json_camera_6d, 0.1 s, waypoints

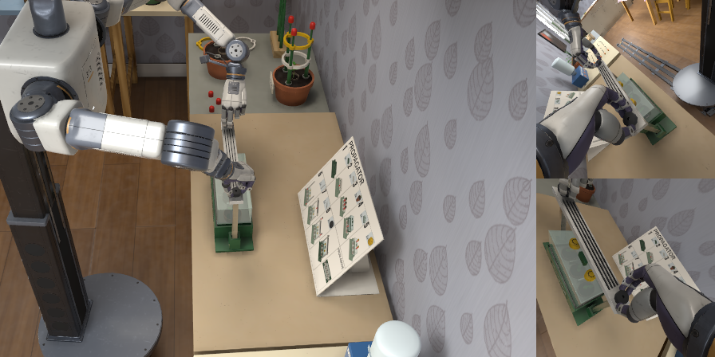R -92 34 1735, -6 70 72, 76 -43 49, 22, tips 15 28 124, 24 65 125, 6 65 125, -10 43 55, -22 42 50. L -128 -187 1953, -7 71 71, 5 -70 71, 21, tips 15 -27 124, 24 -64 125, 6 -62 124, -10 -42 56, -22 -42 51. Camera 2295, 7 -70 -71
{"right": {"position": [-0.092, 0.034, 1.735], "rotation": [-0.646, -0.575, 0.502, 0.760, -0.430, 0.487], "gripper": 0.022, "thumb": [0.015, 0.028, 0.124], "index": [0.024, 0.065, 0.125], "middle": [0.006, 0.065, 0.125], "ring": [-0.010, 0.043, 0.055], "little": [-0.022, 0.042, 0.050]}, "left": {"position": [-0.128, -0.187, 1.953], "rotation": [-0.997, -0.083, -0.010, 0.051, -0.704, 0.709], "gripper": 0.021, "thumb": [0.015, -0.027, 0.124], "index": [0.024, -0.064, 0.125], "middle": [0.006, -0.062, 0.124], "ring": [-0.010, -0.042, 0.056], "little": [-0.022, -0.042, 0.051]}}

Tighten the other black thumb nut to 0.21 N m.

{"right": {"position": [-0.092, 0.034, 1.735], "rotation": [-0.412, -0.669, 0.619, 0.909, -0.255, 0.329], "gripper": 0.008, "thumb": [0.018, 0.043, 0.120], "index": [0.022, 0.059, 0.123], "middle": [0.006, 0.060, 0.123], "ring": [-0.010, 0.042, 0.056], "little": [-0.022, 0.042, 0.051]}, "left": {"position": [-0.127, -0.187, 1.953], "rotation": [-0.946, -0.270, 0.179, 0.317, -0.657, 0.683], "gripper": 0.007, "thumb": [0.017, -0.047, 0.118], "index": [0.022, -0.053, 0.122], "middle": [0.006, -0.057, 0.122], "ring": [-0.011, -0.043, 0.056], "little": [-0.021, -0.041, 0.052]}}
